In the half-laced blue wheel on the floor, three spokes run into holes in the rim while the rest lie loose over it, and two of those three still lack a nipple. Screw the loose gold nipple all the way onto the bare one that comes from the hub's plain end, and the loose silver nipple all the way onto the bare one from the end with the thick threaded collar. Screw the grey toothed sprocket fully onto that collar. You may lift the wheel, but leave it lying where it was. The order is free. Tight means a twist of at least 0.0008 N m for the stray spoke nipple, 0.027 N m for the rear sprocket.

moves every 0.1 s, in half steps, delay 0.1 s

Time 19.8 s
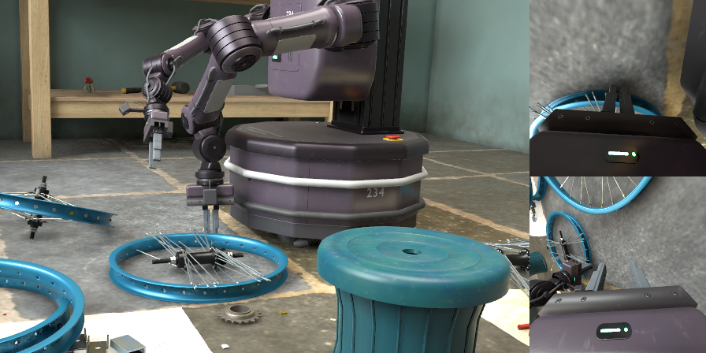C510 R431576686506584446469553579043e459489786 L474611634506599488600495507006e486497587

L501502496502502486500
L503502497502502473500
L500502497503500469500
L500502497503500466500
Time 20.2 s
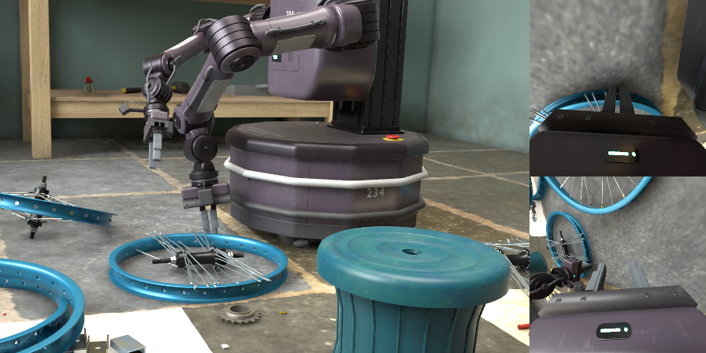C510 R431576686506584446469553579043e459489786 L474611634519598489598481505006e486497589

L500504497503502466500
L500506497503502469500
L500508497501500480500
hold
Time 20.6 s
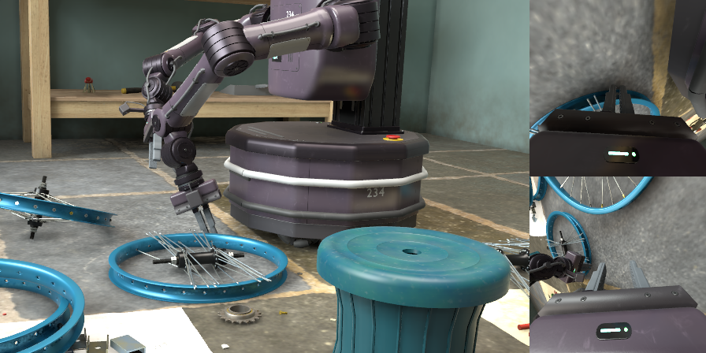C510 R431576686506584446469553579043e459489786 L475610634541591491591459504006e483499596

hold
L500508497
hold
hold
L498506496497500516500
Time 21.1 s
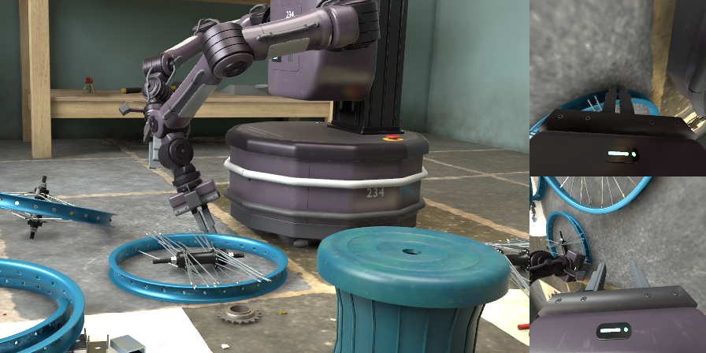C510 R431576686506584446469553579043e459489786 L475610634542590491591458504006e482500598

L498506496495498530500
L500504497496498536500
L503504497496498536500
L501502496496498536500
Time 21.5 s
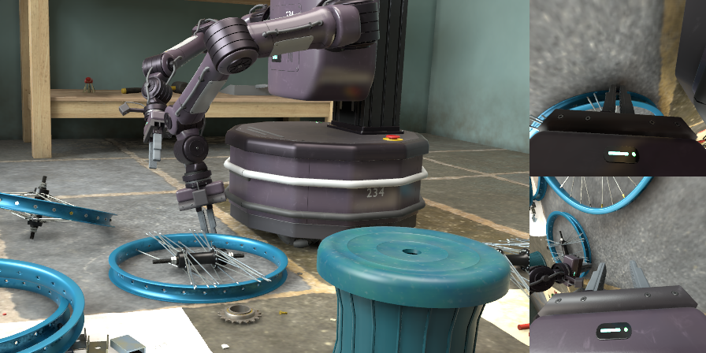C510 R431576686506584446469553579043e459489786 L474611633522597489598479505006e484498591

L501502496497498531500
L500502497499498520500
hold
L503500497500500487500
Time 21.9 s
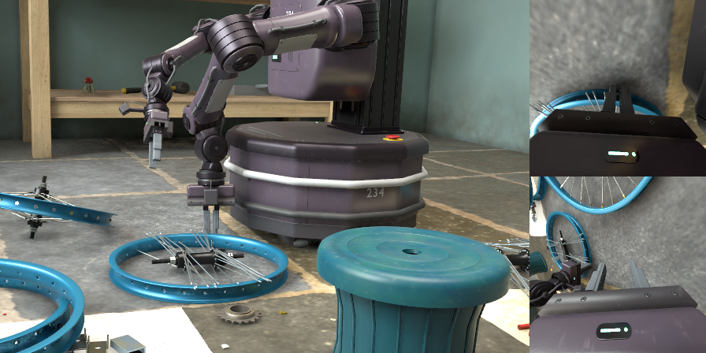C510 R431576686506584446469553579043e459489786 L474611633503599488600497506006e487496586

L503500497503500471500
L501498498504502464500
L503498497503502463500
L501500498503500466500
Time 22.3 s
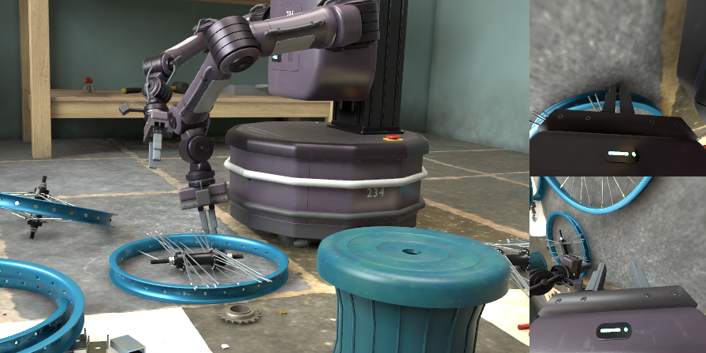C510 R431576686506584446469553579043e459489786 L474611633524597489597476505006e485497589

L501500498502500470500
L501502498502500483500
L500504497501500493500
L500504497
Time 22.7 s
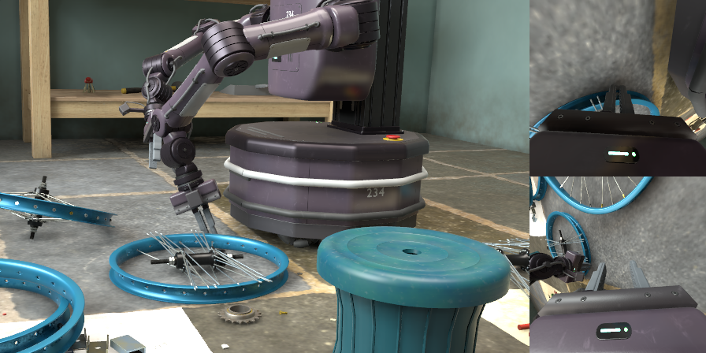C510 R431576686506584446469553579043e459489786 L475610633541591491591460504006e483499596

hold
hold
L500504497499500507500
L500504497498500511500
L500504497498500514500
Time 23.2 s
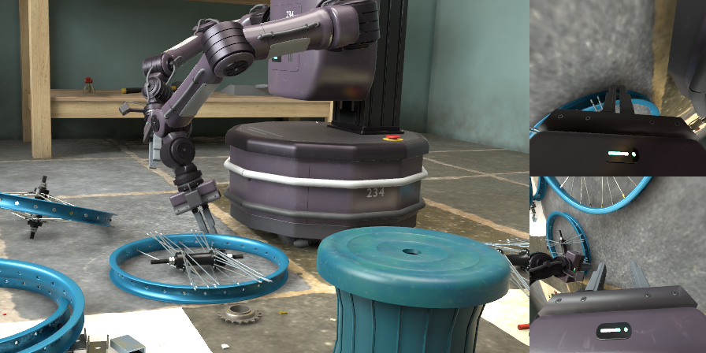C510 R431576686506584446469553579043e459489786 L474610633539592491592461504006e483499596

L501504498497500516500
L501504498497498516500
L501504498500498516500
L500504497500498516500
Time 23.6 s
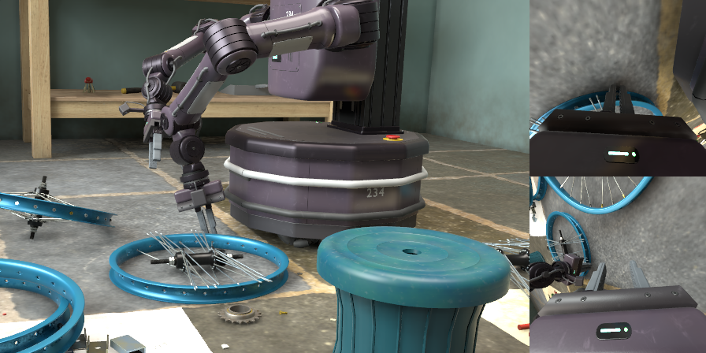C510 R431576686506584446469553579043e459489786 L474611633529595490596472505006e484498592

L501502496497498516500
L501502496497500516500
L500502497497500516500
L500502500498498514500
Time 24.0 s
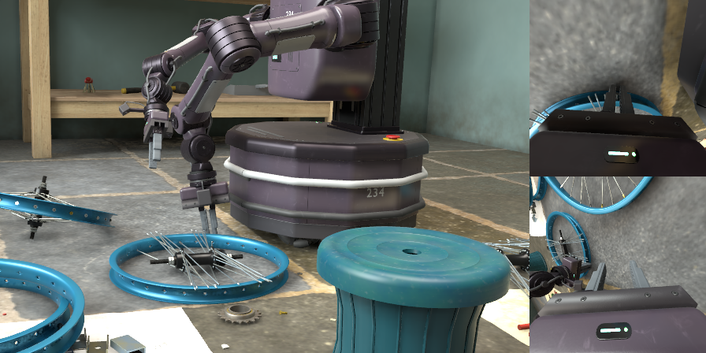C510 R431576686506584446469553579043e459489786 L474611633517598489598484506006e486497588

L502502501500498513500
L502500501499500510500
L500500500499500507500
hold
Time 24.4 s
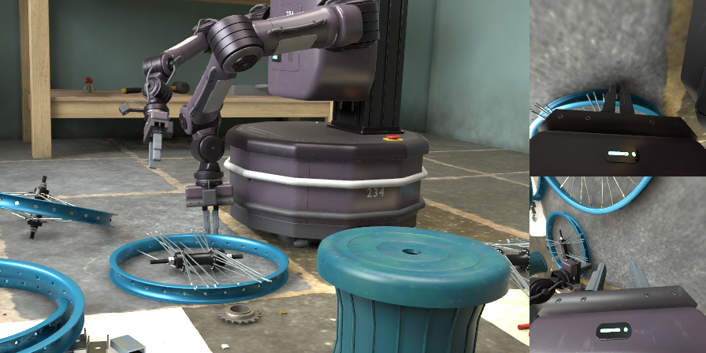C510 R431576686506584446469553579043e459489786 L474611633508599488600493506006e487497587

L500500500502500501500
hold
hold
hold
